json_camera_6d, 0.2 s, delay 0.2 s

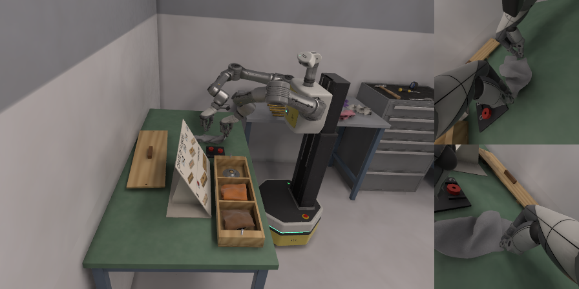R -71 -99 1767, -10 87 49, -85 18 -50, 0, tips 17 44 134, 19 57 136, 7 47 73, -11 45 65. L 53 -61 1675, -7 86 51, 99 11 -6, 0, tips 17 -43 136, 19 -55 136, 7 -49 67, -11 -47 60. Base. Camera 866, 7 -86 -51
{"right": {"position": [-0.071, -0.099, 1.767], "rotation": [0.519, 0.464, -0.718, -0.849, 0.184, -0.495], "gripper": 0.000, "thumb": [0.017, 0.044, 0.134], "index": [0.019, 0.057, 0.136], "middle": [0.007, 0.047, 0.073], "ring": [-0.011, 0.045, 0.065]}, "left": {"position": [0.053, -0.061, 1.675], "rotation": [0.106, -0.502, 0.859, 0.992, 0.114, -0.055], "gripper": 0.000, "thumb": [0.017, -0.043, 0.136], "index": [0.019, -0.055, 0.136], "middle": [0.007, -0.049, 0.067], "ring": [-0.011, -0.047, 0.060]}, "base": [0.000, 0.000, 0.000]}

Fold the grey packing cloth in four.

{"right": {"position": [-0.071, -0.101, 1.768], "rotation": [0.520, 0.464, -0.718, -0.849, 0.185, -0.495], "gripper": 0.000, "thumb": [0.018, 0.046, 0.133], "index": [0.019, 0.055, 0.135], "middle": [0.007, 0.047, 0.073], "ring": [-0.011, 0.045, 0.066]}, "left": {"position": [0.053, -0.063, 1.675], "rotation": [0.106, -0.502, 0.859, 0.992, 0.114, -0.056], "gripper": 0.000, "thumb": [0.021, -0.077, 0.121], "index": [0.024, -0.025, 0.120], "middle": [0.007, -0.048, 0.068], "ring": [-0.011, -0.047, 0.060]}, "base": [0.000, 0.000, 0.000]}
